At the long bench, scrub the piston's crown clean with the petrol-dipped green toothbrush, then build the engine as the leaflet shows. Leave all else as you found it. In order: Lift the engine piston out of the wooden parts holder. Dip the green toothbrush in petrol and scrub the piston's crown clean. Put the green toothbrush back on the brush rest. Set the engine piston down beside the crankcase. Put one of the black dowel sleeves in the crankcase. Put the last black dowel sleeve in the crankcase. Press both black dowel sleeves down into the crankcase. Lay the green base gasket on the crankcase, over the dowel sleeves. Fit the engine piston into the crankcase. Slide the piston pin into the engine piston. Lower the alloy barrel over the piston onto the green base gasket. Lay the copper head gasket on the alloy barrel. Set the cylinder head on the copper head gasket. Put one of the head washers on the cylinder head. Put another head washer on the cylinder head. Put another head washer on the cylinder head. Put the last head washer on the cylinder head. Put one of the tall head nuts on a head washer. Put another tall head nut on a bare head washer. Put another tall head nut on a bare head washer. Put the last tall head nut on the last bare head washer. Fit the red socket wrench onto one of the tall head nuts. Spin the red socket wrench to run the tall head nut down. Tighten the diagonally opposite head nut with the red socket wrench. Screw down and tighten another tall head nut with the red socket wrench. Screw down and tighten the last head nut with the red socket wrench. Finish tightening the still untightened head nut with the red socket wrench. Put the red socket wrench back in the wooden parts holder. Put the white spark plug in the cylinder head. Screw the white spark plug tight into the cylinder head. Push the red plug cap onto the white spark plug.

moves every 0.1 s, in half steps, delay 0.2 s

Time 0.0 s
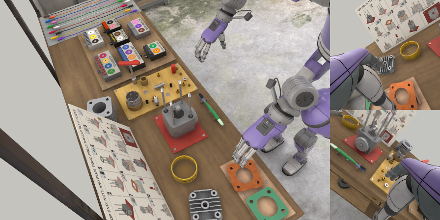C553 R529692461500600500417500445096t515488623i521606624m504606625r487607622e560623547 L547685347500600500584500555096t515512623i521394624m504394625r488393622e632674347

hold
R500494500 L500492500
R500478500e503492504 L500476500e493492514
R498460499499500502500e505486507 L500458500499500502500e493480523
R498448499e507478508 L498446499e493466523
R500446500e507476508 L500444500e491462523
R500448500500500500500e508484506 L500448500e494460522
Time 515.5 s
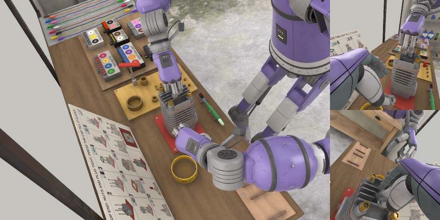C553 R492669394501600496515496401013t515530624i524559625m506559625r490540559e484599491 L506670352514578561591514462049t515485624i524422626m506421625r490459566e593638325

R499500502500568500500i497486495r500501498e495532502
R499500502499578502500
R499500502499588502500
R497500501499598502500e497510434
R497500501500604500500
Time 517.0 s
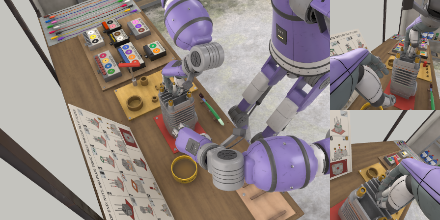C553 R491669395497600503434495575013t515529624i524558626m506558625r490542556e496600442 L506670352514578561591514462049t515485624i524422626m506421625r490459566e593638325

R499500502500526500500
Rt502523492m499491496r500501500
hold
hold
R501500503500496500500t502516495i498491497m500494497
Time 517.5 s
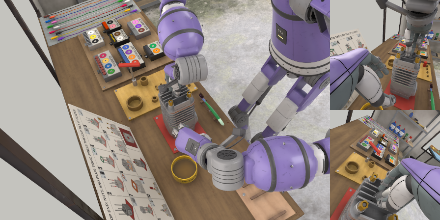C553 R491669395498600504463496593013t515529624i524558625m506558625r490543556e497605440 L506670352514578561591514462049t515485624i524422626m506421625r490459566e593638325

R501500503500494500500t501505499i499497499m500498499
R499500502501494498500t500499500i500501500m500501500
R499500502501490498500t500499500i500501500m500502500
R500500500500476500500t500499500i500502500m500502500
R500500500499458502500t500499500i500502500m500503500e495478513
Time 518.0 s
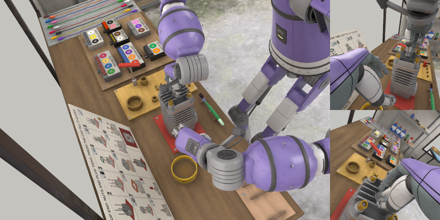C553 R491669395498600504461495592017t515527624i524559626m506559625r490543556e497604440 L506670352514578561591514462049t515485624i524422626m506421625r490459566e593638325

R500500500500432500500t500495500i500507500m500507500r500499502
R500500500500412500500t500496500i500507500m500507500r500499505
R500500500500400500500t500499500r500499505e479462552
R500500500500396500500t500502500r500499506
R500498500501400498500r500499505e475472570
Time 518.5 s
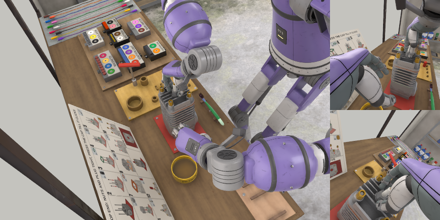C553 R491669395496600503416495555028t515523624i524566626m506567625r490542559e493597448 L506670352514578561591514462049t515485624i524422626m506421625r490459566e593638325

R500498500501400498500r500499504e475476583
R500500500498400499500i499500500m501501501e479478589
R500502500498400499500
R500502500501398498500r500500501
R499500502501400498500e490500593
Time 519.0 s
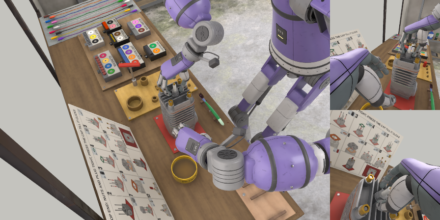C553 R491668394495600498407495464027t516525624i524568626m506568625r490541565e487591470 L506670352514578561591514462049t515485624i524422626m506421625r490459566e593638325

R497500501498398499500e498488579
R500500500499404497500
R498498499499424497500
R497498497498448499500
R494500498498458499500
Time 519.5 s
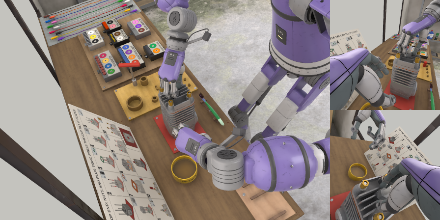C553 R492669395499600497472496404027t516525624i523568626m507568626r490541566e487587486 L506670352514578560591514462049t515485624i524422626m506421625r490459566e593638325

R494498498500460500500e496510505
R497498497500458500500e481560520
R500502500500448500500e473602528
R501504503500436500500e477620519
R499498502500428500500e486610496
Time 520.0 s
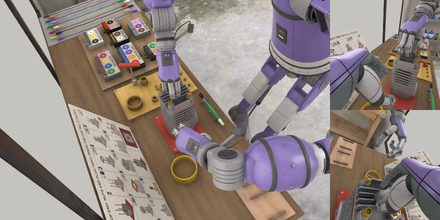C553 R492669394501600496513496401027t516525624i523568626m507568626r490541566e485596489 L506670352514578561591514462049t515485624i524422626m506421625r490459566e593638325

R499500502500418500500
R500502500500406500500
R501500498498396499500
R501500498500398500500e510514398
R501500498499418502500
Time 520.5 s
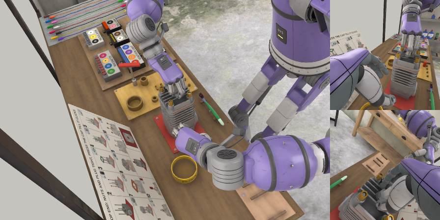C553 R492669395504600497577495436027t516525624i523568626m507568626r490541566e483616478 L506670352514578560591513462049t515485624i524422626m506421625r490459566e593638325

R500498500501444503500
R500498500501472503500
hold
hold
hold
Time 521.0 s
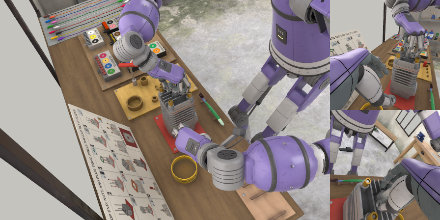C553 R492668395505600499599495486027t516525624i523568626m507568626r490541566e485617464 L506670352514578560591514462049t515485624i524422626m506421625r490459566e593638325

R500500500502494501500t499503500i500496500m500496500
R500500500500488500500t499505500i500494500m500494500
R498500499500488500500i500493500m500494500
R500500500500488500500t500501500i500493500m500494500
Rt500499500i500493500m500498500
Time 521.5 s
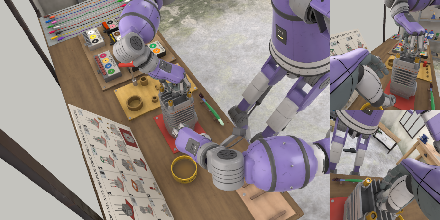C553 R492669395505600499599495491020t515528625i523563626m507564626r490541566e486617462 L506670352514578561591513462049t515485624i524422626m506421625r490459566e593638325

R500500500500500500500t500502499i500498499m500498499
R499502502500518500500t501512497i499495498m499495497r500500499e495494517
R497502501500538500500t502520495i499493497m499492496r500500497
R497500501500564500500t502519495i499492497m499492497
R500500500500584500500t503518495i498491497m500492497r500500497e482494590
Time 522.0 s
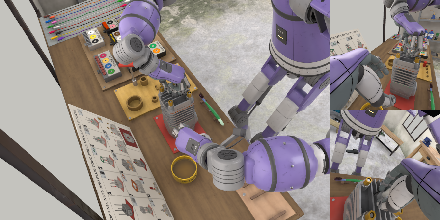C553 R492669395505600499599495486016t514529624i524559626m506561625r490541566e485616465 L506670352514578561591514462049t515485624i524422626m506421625r490459566e593638325

R500500500500594500500t503519493i497489495m500491496r500500497
R500500500500596500500t504522492i497487495m500490495
R500500500500596500500t504523492m499489495r500500497e500462578
R500500500497592501500e505436556
R500500500497580501500r500501497
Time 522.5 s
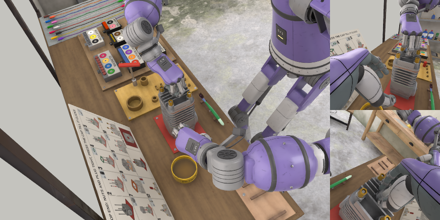C553 R492669394503600497560496420013t514531624i524559625m506560625r490541561e483611487 L506670352514578561591514462049t515485624i524422626m506421625r490459566e593638325

R499500502498568499500e511428511
R499500502501562498500e507458505
R500500500501554498500i497486495m500490496r500501498e500500504
R498500499500550500500
R498500499500534500500
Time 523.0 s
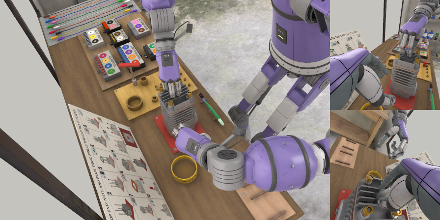C553 R492669394500600496497496400013t514531624i524560626m505559625r490542558e484599492 L506670352514578561591513462049t515485624i524422626m506421625r490459566e593638325

hold
hold
R497500501500498500500t503520493i498487495m500492496r500501500
R497500501500496500500t501509497i499494498m500496498
R498500499500496500500t500499500i499500500m500501500r500499500
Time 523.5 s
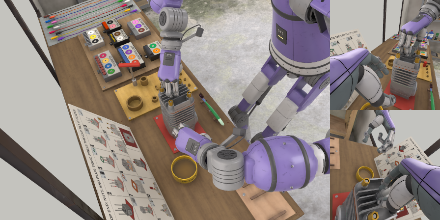C553 R492669394499600496478496402013t515531624i524560626m505559625r490542556e484600491 L506670352514578561591514462049t515485624i524422626m506421625r490459566e593638325

R500500500500494500500i500501500r500499500
R499500502500482500500t500499500i500502500m500502500
R499500502500470500500t500499500i500502500m500502500
R500500500500456500500t500496500i499503500m500504500
R501500498500444500500i499506499m500507500r500499504e496532500
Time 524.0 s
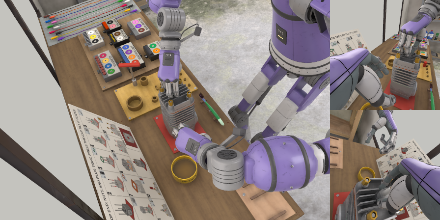C553 R491669395500600496489496401017t515529624i524563626m505561625r490542556e484600492 L506670352514578561591514462049t515485624i524422626m506421625r490459566e593638325

R501500498500434500500t500498500i500506499m501508500r500498506
R500502500500428500500i501503499m501504500r500499508
R502500501498432499500i501500500m501500500r500499506
R502500501498448499500
R502500501500466500500
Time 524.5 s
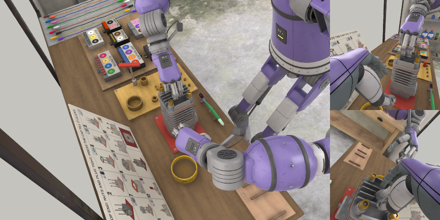C553 R491669394502600497543496410028t515526624i524569625m506569625r490540563e483611489 L506670352514578560591513462049t515485624i524422626m506421625r490459566e593638325

R500500500r500500501
hold
hold
R500500500500494500500t500504500i500495500m500495500
R500500500500488500500
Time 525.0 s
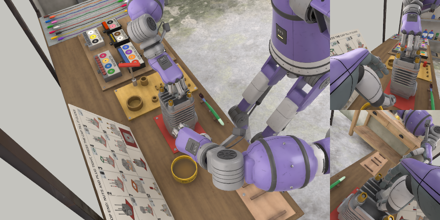C553 R492669395503600497560495420027t515526624i524568625m506568625r490540566e483614486 L506670352514578560591514462049t515485624i524422626m506421625r490459566e593638325

R500500500500486500500t500504500i500495500m500495500
R500500500500488500500t500499500i500495500m500495500
R501500498500492500500i500495500m500495500
Ri500495500m500501500
Ri500494500m500502500
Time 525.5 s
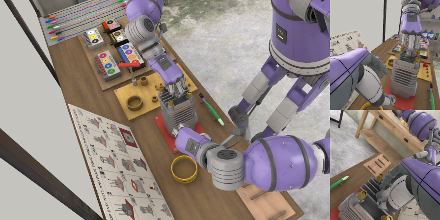C553 R492669395504600497568495427018t515528624i524561625m506562626r490540566e483615483 L506670352514578561591513462049t515485624i524422626m506421625r490459566e593638325

R499502502500502500500t501506499i499498499m500496499
R499502502500512500500t502518496i498493497m499490497r500501498
R497502501500526500500t503526491i497489495m499486494r500500497
R497500501499542502500t503527490i497486495m499487494r500500497
R500500500499556502500i497486494r500500497e502466538
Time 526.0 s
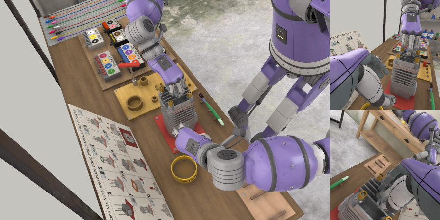C553 R492669394503600497564495423015t515529624i524559625m506560625r490541565e483614485 L506670352514578561591514462049t515485624i524422626m506421625r490459566e593638325

R500500500500562500500r500500497
R498500499500562500500t503528489i497483493m500486493r500500497
R497500501500564500500t504531486i497482492m499484492r500500497
R499500502500562500500t504533486i497481492r500501497
R499500502500562500500
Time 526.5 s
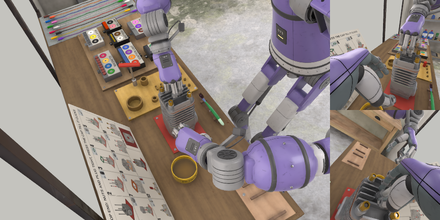C553 R492669394500600496517496401013t515531624i524559625m507559625r490540560e484604492 L506670352514578561591514462049t515485624i524422626m506421625r490459566e593638325

R500500500500564500500t504529488i496483493m501486493r500501498
R498500499500566500500t506530487i495482492m502485492e498504480
R498500499498564499500t507527489i495484493m501486493r500501498
R498498499498562499500t507525490i495485494
R498498499500564500500t508527489m499484492r499501499
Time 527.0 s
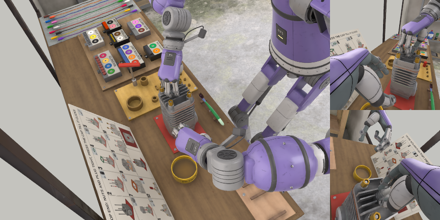C553 R492669395498600496460496409012t512532624i526557625m507560625r490542557e483602489 L506670352514578561591513462049t515485624i524422626m506421625r490459566e593638325

R496500500502564501500t510530487i496484493m500482491e501498446
R495500502500562500500t511532486i496484493m500481490
R494500504500550500500i496486493m498480490
R496498505500536500500t512532486
R495498507502520501500
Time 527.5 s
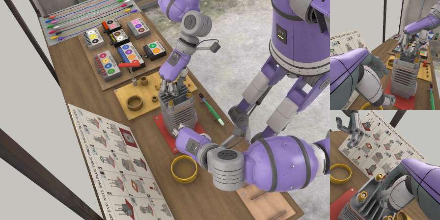C553 R492669394496600497418495444011t509532623i524555624m510561625r489543555e484604476 L506670352514578561591514462049t515485624i524422626m506421625r490459566e593638325

R493498506t514532486
Ri496484493
hold
Rt511524491i497488495m505487494
Rt504508498i500496498m502496498
Rt500499500i501500500m499500500
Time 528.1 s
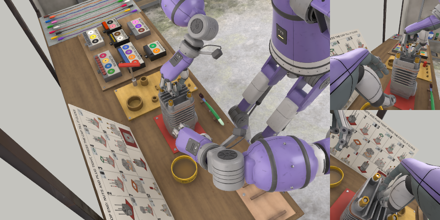C553 R492669394496600497412495453009t509533623i523556625m500558625r489543555e484604474 L506670352514578561591514462049t515485624i524422626m506421625r490459566e593638325

Ri500501500m498500500
Rt499499500i499501500m499502500
R496500505501502498500t500499499i499502499m499503499
Rt502496500i500507500m500507500r500499503
Rt504494500i500510500m503508500r500499505
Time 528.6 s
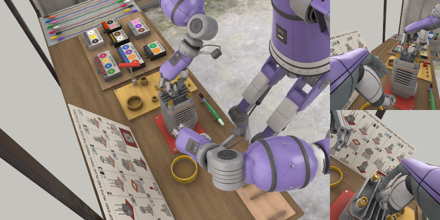C553 R491669394495600497411495454015t510529624i525559625m500559625r489543555e484604474 L506670352514578561591514462049t515485624i524422626m506421625r490459566e593638325

Rt505495501i499510500m505507501r500499506
Rt503498501i499504500r501499506
Rm503501500r501499505
Rt501501500r501499504
Rm501500500
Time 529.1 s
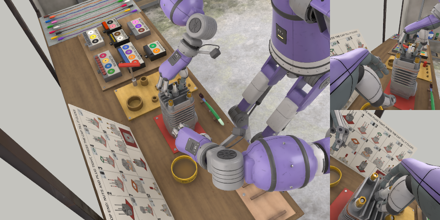C553 R491669395496600498411495455030t514523624i524570625m505568625r490541563e484604474 L506670352514578561591513462049t515485624i524422626m506421625r490459566e593638325

hold
hold
R501500498500498500500t500501500m500499500
R501500498500496500500t501508499i500497500m500496499r500500499
R500500500500496500500t500502500i500500501m500499500r499500500
R499500502500492500500t501509498i499496499m500496498r500500499
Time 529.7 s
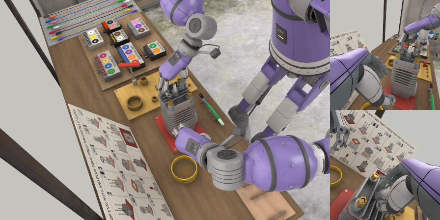C553 R491669394496600498412495453026t515526624i524569625m506567625r490540566e484604474 L506670352514578561591514462049t515485624i524422626m506421625r490459566e593638325

R500500500500480500500t499497500i500501500m500502500r500500501e499492517
R500500500500466500500t499497501i501500500
R500500500500444500500t499495501i501501500
R500502500500426500500t500498501e498494566
R500500500500436500500i499500500
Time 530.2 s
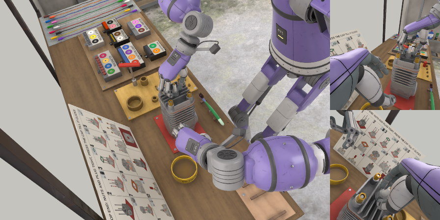C553 R491669394497600497428496431026t515526624i524568625m506568625r490540566e483603481 L506670352514578561591514462049t515485624i524422626m506421625r490459566e593638325

R500498500498454499500
R500500500498474499500t500501500
hold
hold
Rt500504499i500498500m500498500
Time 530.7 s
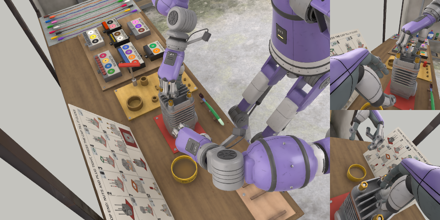C553 R491669394498600496457495410027t515526625i523568625m506568625r490540566e484602489 L506670352514578561591513462049t515485624i524422626m506421625r490459566e593638325

R500500500500498500500t500506499i500496500m500496500
hold
Rt500499500i500496500m500496500
Ri500496500m500496500
Ri500496500m500496500
Ri500495500m500496500
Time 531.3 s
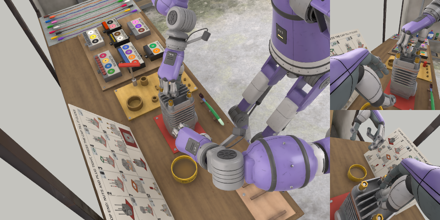C553 R491669394498600495458495409019t515528624i523562625m506562625r490540566e484602490 L506670352514578561591514462049t515485624i524422626m506421625r490459566e593638325

Ri501500500m500496500
R500500500500510500500t500502500i500499500m501500500
R500500500500524500500t502518495i499492497m500493497r500500498
R502500501501540498500t504533487i497484493m499486492r500500497
R500500500500554500500e498500458
R500500500500562500500t506530488i497484494m499484492r500500497
